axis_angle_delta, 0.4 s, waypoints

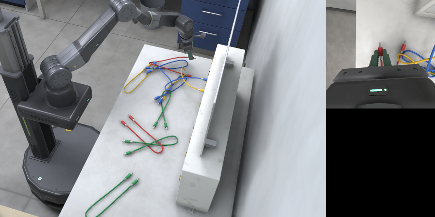R 625 480 874, 25 6 -97, 22 -98 0, 12. Base. Camera 805 -1040 2190, -13 64 -76, 96 27 6

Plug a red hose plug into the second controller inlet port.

position: -1.7 -1.9 14.4; rotation: -0.36 -0.36 -0.86 1.0; gripper: 0.0
base: 0.0 0.0 0.0
